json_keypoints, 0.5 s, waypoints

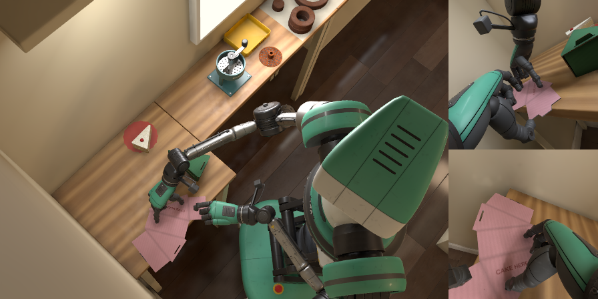R 517 -101 15, -15 24 -96, 83 56 1, 63, tips 16 -8 123, 16 96 126, 6 43 75, -10 40 67, -22 39 60. L 390 -86 37, 52 -9 -85, -84 15 -53, 40, tips 15 -9 115, 15 -85 116, 6 -43 74, -10 -40 66, -22 -39 59. Base. Camera 426 299 1635, -7 -35 -93, -100 8 4
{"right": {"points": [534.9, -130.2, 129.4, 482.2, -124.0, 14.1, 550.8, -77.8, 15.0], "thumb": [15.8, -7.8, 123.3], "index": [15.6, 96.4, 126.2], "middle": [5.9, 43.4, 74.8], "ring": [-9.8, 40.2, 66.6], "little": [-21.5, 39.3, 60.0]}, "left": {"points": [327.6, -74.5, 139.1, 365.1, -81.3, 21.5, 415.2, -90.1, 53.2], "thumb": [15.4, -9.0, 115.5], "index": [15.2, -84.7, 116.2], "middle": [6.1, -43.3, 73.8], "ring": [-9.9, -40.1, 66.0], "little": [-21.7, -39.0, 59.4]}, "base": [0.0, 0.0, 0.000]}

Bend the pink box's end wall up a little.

{"right": {"points": [533.3, -129.6, 123.0, 486.4, -119.0, 8.0, 542.7, -81.1, 8.5], "thumb": [14.8, -4.2, 124.3], "index": [15.4, 93.1, 126.5], "middle": [5.9, 43.4, 75.0], "ring": [-10.1, 40.2, 66.9], "little": [-21.3, 39.3, 60.1]}, "left": {"points": [329.9, -74.1, 139.9, 367.2, -80.8, 22.1, 417.6, -89.6, 54.0], "thumb": [15.3, -8.8, 115.4], "index": [15.2, -84.5, 117.0], "middle": [6.1, -43.3, 73.9], "ring": [-9.9, -40.0, 66.0], "little": [-21.5, -38.9, 59.3]}}
